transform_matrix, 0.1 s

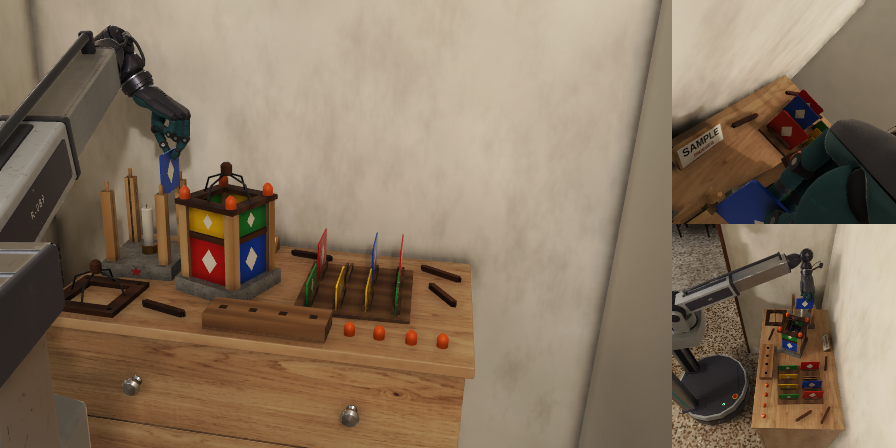R 781 -98 1201, -4 2 -100, -7 -100 -2, 0, tips 15 40 122, 23 54 121, 6 53 124, -8 29 65, -17 31 56. Base. Camera -509 -372 1492, 94 -5 -33, -4 -100 3
matrix: 0.997 -0.067 -0.036 0.781 -0.066 -0.998 0.018 -0.098 -0.038 -0.016 -0.999 1.201; gripper: 0.000; thumb: 0.015 0.040 0.122; index: 0.023 0.054 0.121; middle: 0.006 0.053 0.124; ring: -0.008 0.029 0.065; little: -0.017 0.031 0.056
base: 0.000 0.000 0.000

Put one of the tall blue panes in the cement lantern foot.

matrix: 0.997 -0.068 -0.038 0.781 -0.067 -0.998 0.018 -0.099 -0.039 -0.016 -0.999 1.197; thumb: 0.014 0.053 0.117; index: 0.022 0.049 0.119; middle: 0.005 0.044 0.120; ring: -0.008 0.029 0.063; little: -0.016 0.031 0.057
